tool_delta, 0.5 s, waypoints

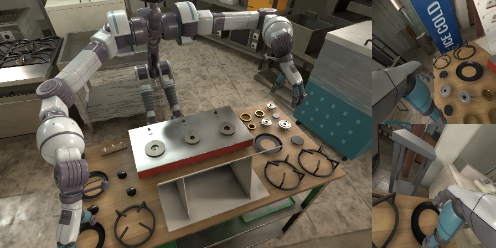R -366 789 250, 0 100 -1, -19 -1 -98, 100, tips 21 -2 152, 34 116 154, 9 120 154. L 471 660 856, -1 100 1, -56 -1 83, 113, tips 22 8 154, 34 -125 155, 9 -125 154. Base. Camera 817, -2 70 71, 100 2 0

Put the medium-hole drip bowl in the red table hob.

R501498485500500500485t501515502i500492501m500492501 L500499500500500500499t500500500i500500500m500500500 B500500500
